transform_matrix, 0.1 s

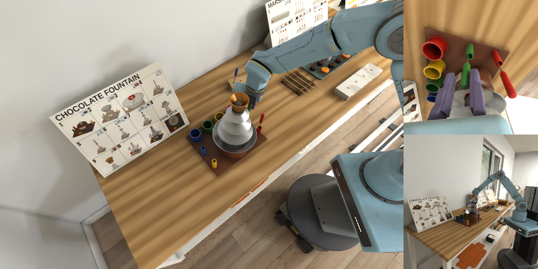R 486 -296 913, 0 -1 -100, -89 46 -1, 24. Camera 659 190 1555, 4 -50 -87, -100 4 -7
matrix: -0.458 -0.889 0.000 0.486 -0.889 0.458 -0.011 -0.296 0.010 -0.005 -1.000 0.913; gripper: 0.024

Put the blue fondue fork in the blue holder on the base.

matrix: -0.458 -0.889 -0.001 0.486 -0.889 0.458 -0.029 -0.303 0.026 -0.012 -1.000 0.940
